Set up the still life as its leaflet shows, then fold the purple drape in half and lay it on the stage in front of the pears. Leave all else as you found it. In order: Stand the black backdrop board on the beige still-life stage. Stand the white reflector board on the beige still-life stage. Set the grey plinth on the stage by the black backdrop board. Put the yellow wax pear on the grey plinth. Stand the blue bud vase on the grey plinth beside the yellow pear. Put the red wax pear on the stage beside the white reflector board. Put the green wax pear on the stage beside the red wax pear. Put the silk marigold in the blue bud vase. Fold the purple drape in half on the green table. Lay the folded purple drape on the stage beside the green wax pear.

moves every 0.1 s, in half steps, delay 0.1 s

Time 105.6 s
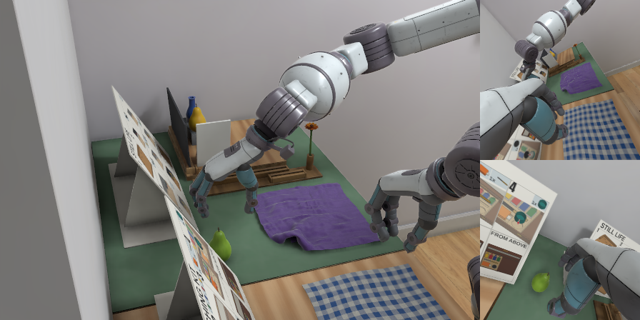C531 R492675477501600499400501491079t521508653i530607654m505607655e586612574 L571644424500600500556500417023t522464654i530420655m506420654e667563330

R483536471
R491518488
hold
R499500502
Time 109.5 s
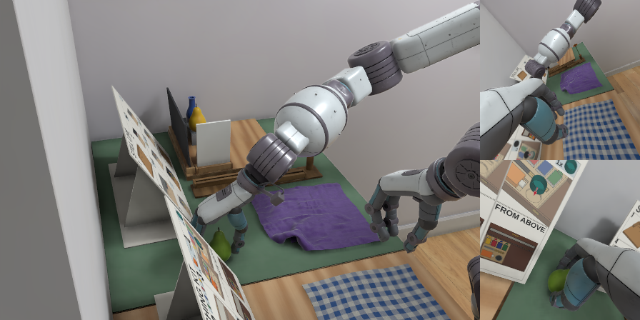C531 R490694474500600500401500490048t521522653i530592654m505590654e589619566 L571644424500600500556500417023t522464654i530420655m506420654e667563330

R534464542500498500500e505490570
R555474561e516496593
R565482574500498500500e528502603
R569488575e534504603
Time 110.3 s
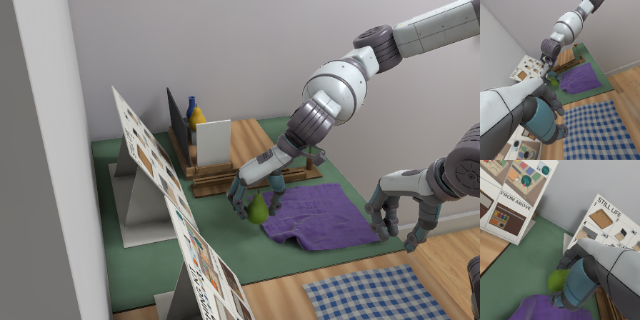C531 R515685502498600500401498487048t521522653i530592654m505589654e601618606 L571643424500600500556500417023t522464654i530420655m506420654e667563330

R540498597499496496500e547486590
R525496600499494497500e547478584
R513498602501494498500e546474580
R504498605501496498500e545472573
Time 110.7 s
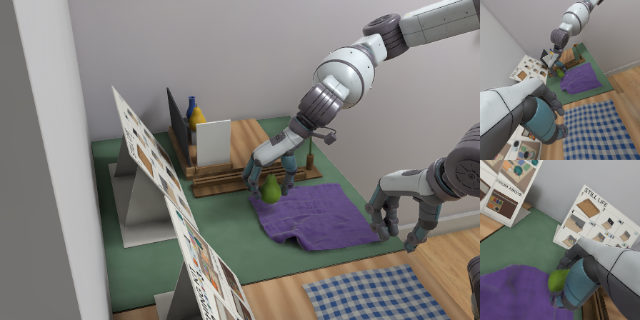C531 R521685521499600500401499484048t521522653i530592654m505589654e609616620 L571643425500600500556500417023t522464654i530420655m506420654e667563330

R500502604501496498500e545472566
R495498604500494500500e544468562
R495498604500494500500e543468558
R497500605499494497500e542468555
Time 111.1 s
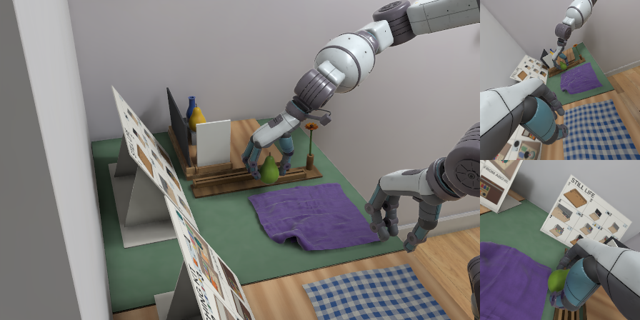C531 R521685544499600500402499480048t521522653i530592654m505589654e619610635 L571644424500600500556500417023t522464654i530420655m506420654e667563330

R498500603e542468551
R496500602500496500500e541468546
R490500602500494500500
R480498599500494500500
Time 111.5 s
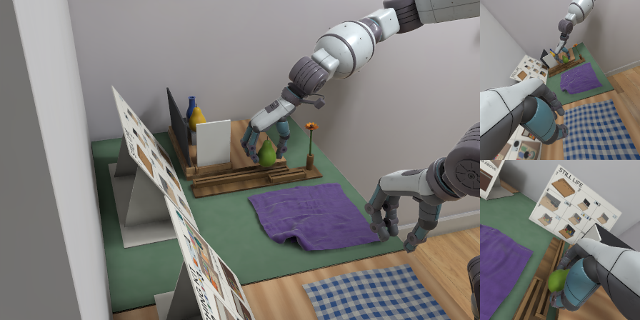C531 R520685569500600499403500476048t521522653i530592654m505589654e630601648 L571644425500600500556500417023t522464654i530420655m506420654e667563330

R461498592500496500500t501508499
R444500582500496500500
R426500567501496498500e467484484
R414500553e451490470
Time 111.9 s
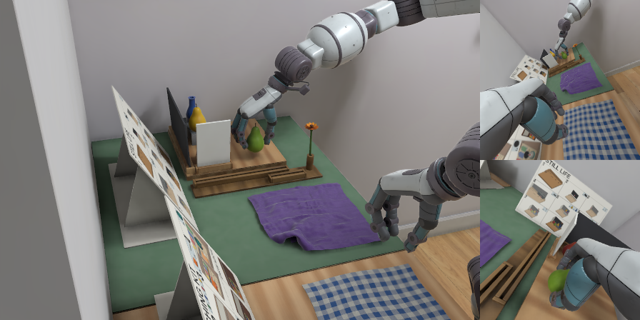C531 R508685587500600499404500472048t522522653i530592654m505589654e629597649 L571644425500600500556500417023t522464654i530420655m506420654e667563330

R408500540500498500500e444498459
R406504533e441506450
R407506525501498503500e438512440
R415512513e440514437
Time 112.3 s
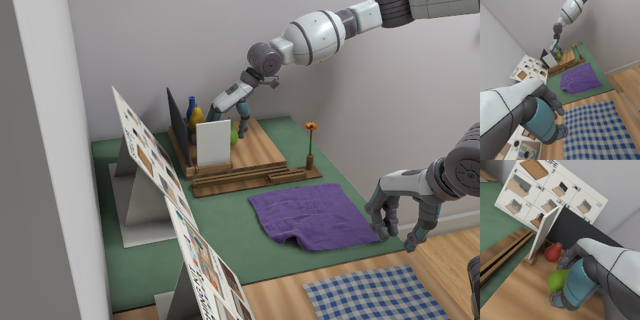C531 R490686594501600499404500471048t522522653i530592654m505589654e619598641 L571644424500600500556500417023t522464654i530420655m506420654e667563330

R436514501
R458514494502500501500
R479508495
hold
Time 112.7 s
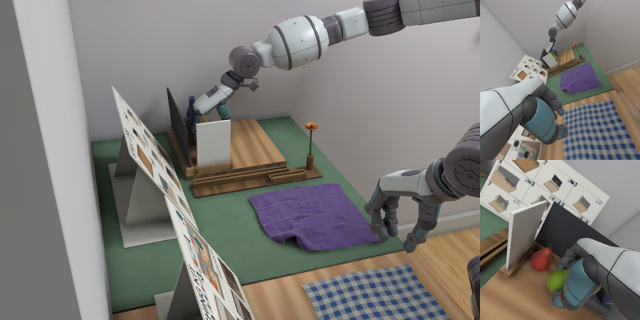C531 R478688595501600499405500470048t522522653i530592654m505589654e608600629 L571644424500600500556500417023t522464654i530420655m506420654e667563330

hold
hold
R503506499501500503500
R503514497501500504500
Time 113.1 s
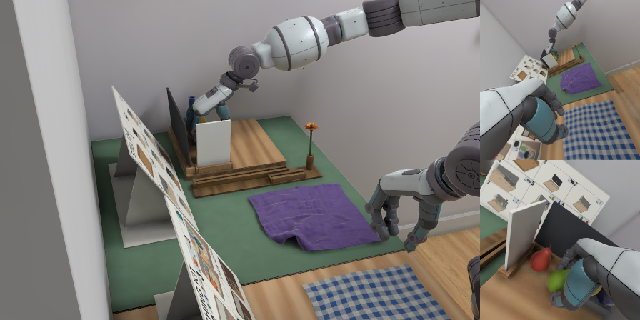C531 R478689595499600500405499470048t522522653i530592654m505589654e608601629 L571644425500600500556500417023t522464654i530420655m506420654e667563330

R503516499
R500512500
R500506500
hold
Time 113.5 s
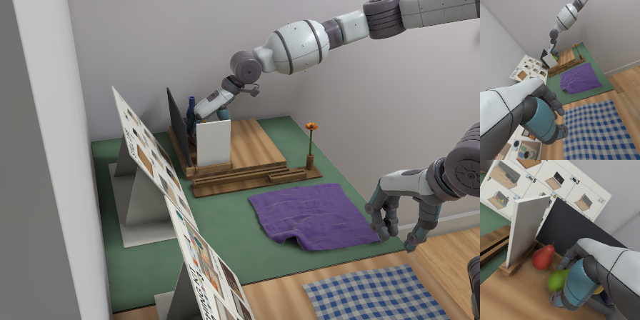C531 R478691595498600500405498470048t522522653i530592654m505589654e608603628 L571644425500600500556500417023t522464654i530420655m506420654e667563330

hold
hold
Rt500504500i500498500m500499500
Rt500499500i500499500m500499500
Ri500501500m500501500
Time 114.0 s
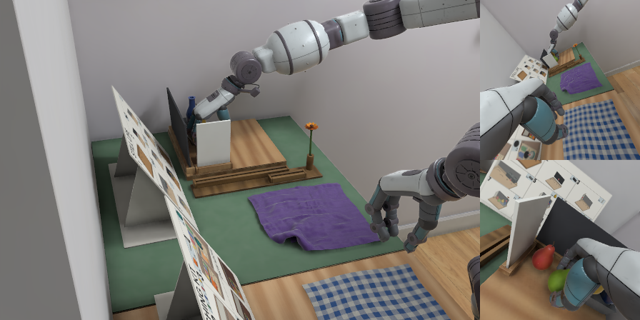C531 R478691595498600500405498470049t522521653i530592655m505590654e608603628 L571644424500600500556500417023t522464654i530420655m506420654e667563330

Rt500499500
Ri500501500m500502500
Rt500499500i500502500
Rt500495500i500505500m500505500
Ri500506500m500508500
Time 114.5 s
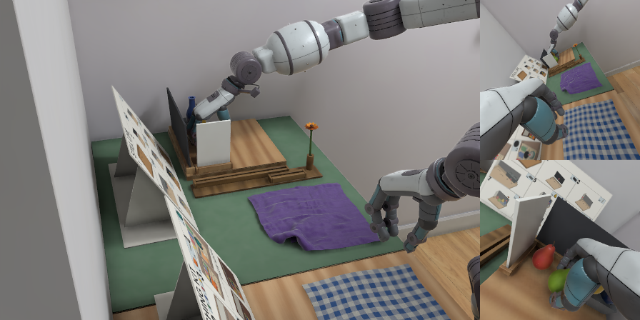C531 R478692595498600500405498470052t521520653i530593655m505591654e608603628 L571644425500600500556500417023t522464654i530420655m506420654e667563330

Rt500497500
Ri500502500
hold
hold
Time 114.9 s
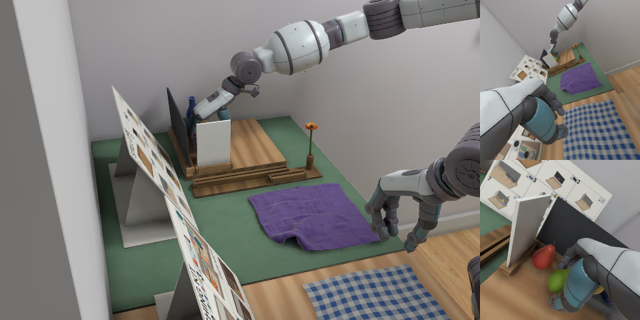C531 R478692595498600500405498470062t521516653i530599655m505599654e608603628 L571644424500600500556500417023t522464654i530420655m506420654e667563330

hold
Rt500501500
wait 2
R500478500
R500452500
R502422501e507460528
R504408499e508452530
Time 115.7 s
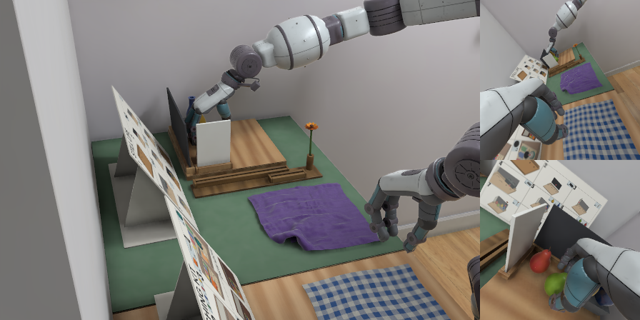C531 R478685595498600500405498470062t521517653i530599655m505599654e609600630 L571644425500600500556500417023t522464654i530420655m506420654e667563330

R507398498502500501500e510450531
R513400494506498502500e516452533
R532418486513498506500e526456541
R552440478520496509500
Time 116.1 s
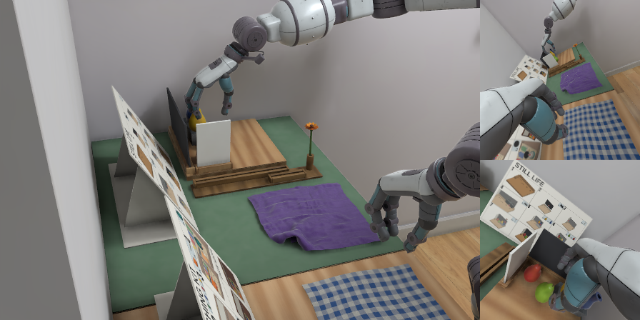C531 R482662593495600505405497470062t521517653i530599655m505599654e613588640 L571644424500600500556500417023t522464654i530420655m506420654e667563330

R563464471528494512500
R566486468531494513500
R567502466531494513500
R564504467531494513500
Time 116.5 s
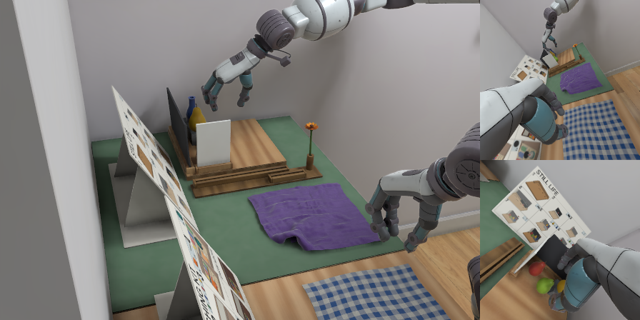C531 R496657588484595526407494464062t521517653i530599655m505599654e621585647 L571644424500600500556500417023t522464654i530420655m506420654e667563330

R564504469533494514500e517504512
R564504469533494514500e512504508
R564502469533494514500e509510503
R564504469533494514500e506514500
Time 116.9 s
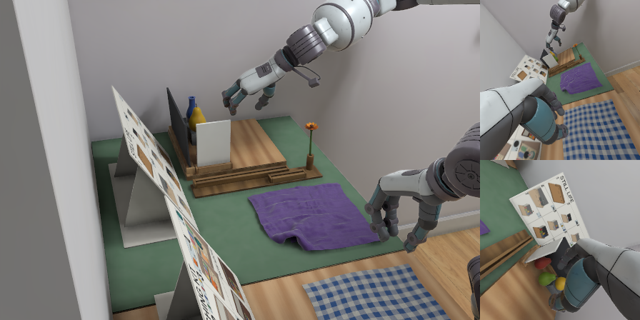C531 R507657583474585545409493459062t521517653i530599655m505599654e624586649 L571644425500600500556500417023t522464654i530420655m506420654e667563330

R561506470533494514500e501516496
R563510471531496513500e498520493
R561506470533496516500e495522490
R563506471533494514500e492524487
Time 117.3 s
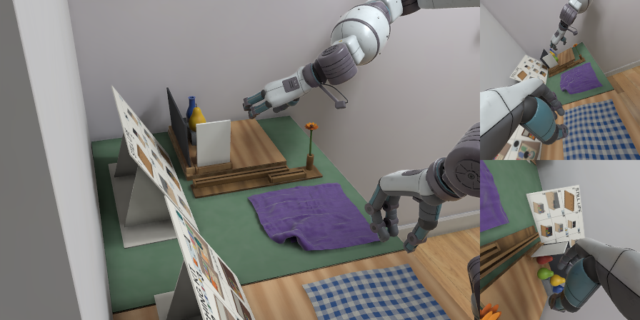C531 R521657577463569562411493454062t521517653i530599655m505599654e625590649 L571644425500600500556500417023t522464654i530420655m506420654e667563330

R563508471533494514500e491526484
R562508473533496514500e488526481
R563508471533496514500e484528478
R563510471533496514500e484530478
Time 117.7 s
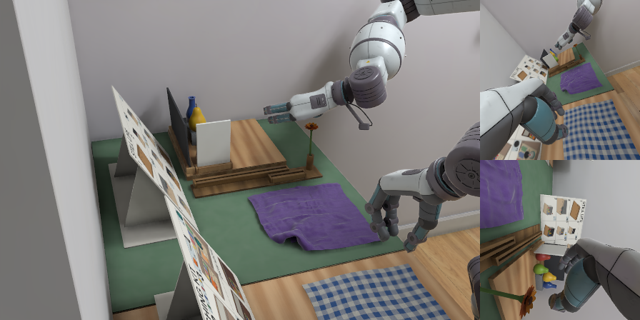C531 R536657571452544576415495448062t521517653i530599655m505599654e623597645 L571644424500600500556500417023t522464654i530420655m506420654e667563330

R563510471535496514500e482534473
R565512472535496514500e483534471
R567528472533494514500e484542467
R564544474533496514500e483548462
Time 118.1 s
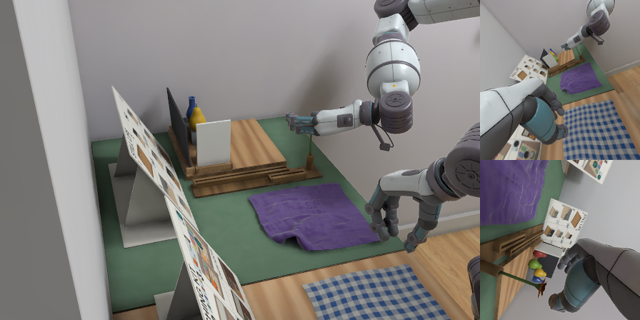C531 R548658566445522581417498444062t521517653i530599655m505599654e621602641 L571644424500600500556500417023t522464654i530420655m506420654e667563330

R554568479528498512500e502570463
R538578483520498509500e533588473
R526572492513498505500e544580484
R516548497e527548490
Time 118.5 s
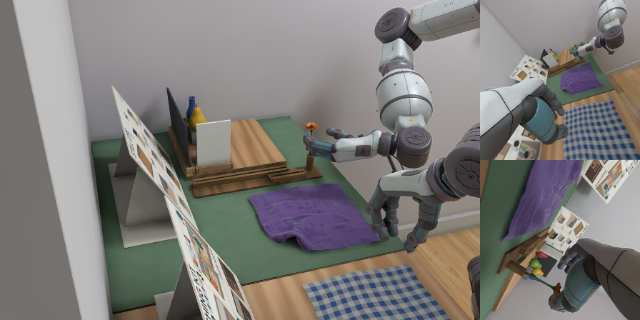C531 R559673561442503582418502442062t521517653i530599655m505599654e625620633 L571644424500600500556500417023t522464654i530420655m506420654e667563330

R505522498
hold
R498502499
hold
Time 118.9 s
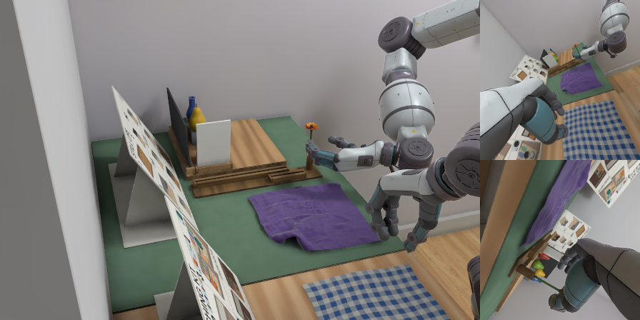C531 R560676561442502581419502442062t521517653i530599655m505599654e626622633 L571644424500600500556500417023t522464654i530420655m506420654e667563330

hold
hold
R486496523501500498500t500504500i500496500m501496500
R473494541t500507500i500493500m501493500
R471496547t500510500i500490500m500490500
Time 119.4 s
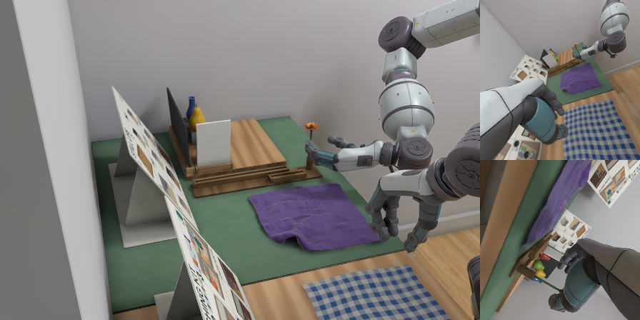C531 R558675564442502581419503442058t521518653i530597655m506598654e627620636 L571644424500600500556500417023t522464654i530420655m506420654e667563330

R476500538t500511500i500489500m500489500
R485500520500498500500t500501500i500499500m500499500e502482513
R495498507t500505499i500497499m500499499
Rt500500499i500498500m500498500
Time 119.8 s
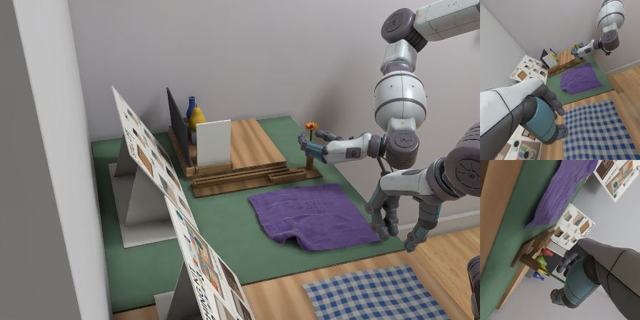C531 R553675571442502581419503442039t522528653i530587655m506588654e629617639 L571644425500600500556500417023t522464654i530420655m506420654e667563330

Rt500504500i500495500m500495500
Rt500503500
Rt500502500i500499500m500501500
Rt500506499i500497499m500499499
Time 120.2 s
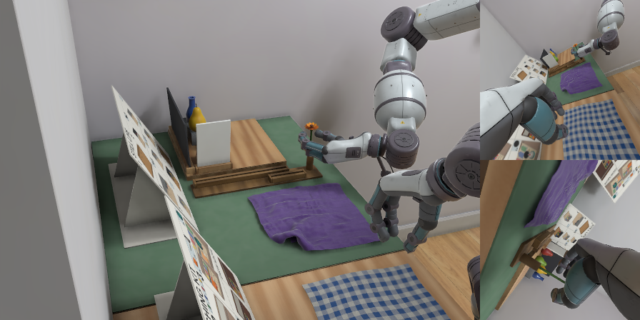C531 R553675571441502581419503441033t522531653i530584654m506585654e629617639 L571644425500600500556500417023t522464654i530420655m506420654e667563330

Rt500501500i500497500m500497500
Rt500503500i500496500
Rt500502501m500496501
Ri500496500m500496500
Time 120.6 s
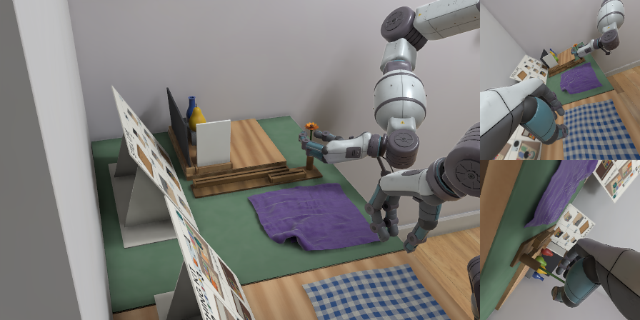C531 R553675570441502581419503441028t522534653i530581654m506583654e629617639 L571644424500600500556500417023t522464654i530420655m506420654e667563330

Rt500503500i500496500m500495500
Rt500504500i500496500m500495500
Rt499505500i500496500m500495500
Ri500496500m500495500
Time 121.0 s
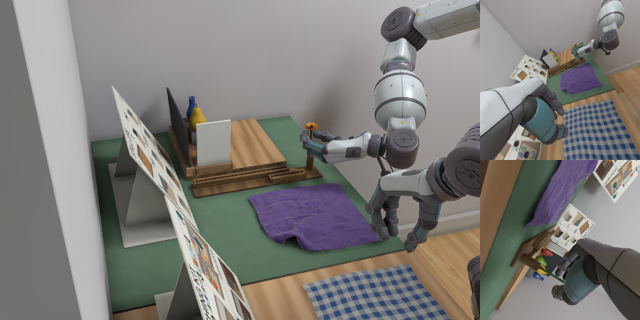C531 R553675570441502581419503441019t522537653i530576654m506577655e629617639 L571644424500600500556500417023t522464654i530420655m506420654e667563330

Rt500504500i500496500m500495500
Rt500505500i500496500m500495500
Rt500505500i500495500m500495500
Rt500505500i500495500m500495500
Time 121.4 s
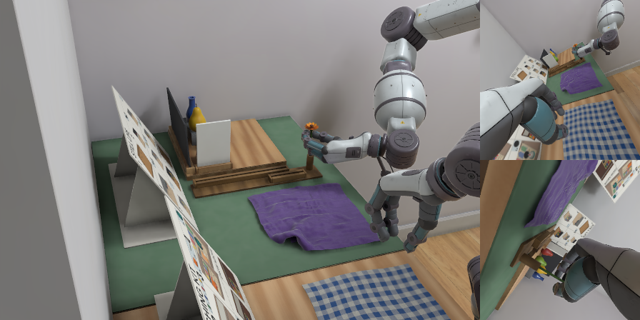C531 R553675570441502581419503441010t521542653i530572654m506572655e629617639 L571644424500600500556500417023t522464654i530420655m506420654e667563330

Rt500505500i500495500m500495500
Rt500505500i500495500m500495500
Rt500502499i500499499m500499499
Rt500505498i500498499
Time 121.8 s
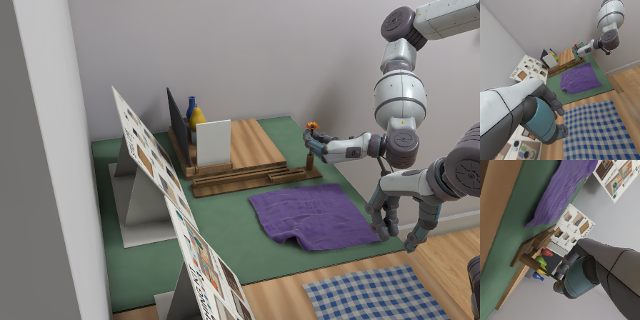C531 R553675570441502581419503441001t521546654i530568655m506567655e629617639 L571644424500600500556500417023t522464654i530420655m506420654e667563330

hold
Rt500507498i500496499m500497499
Ri500495499m500496499
R498490499
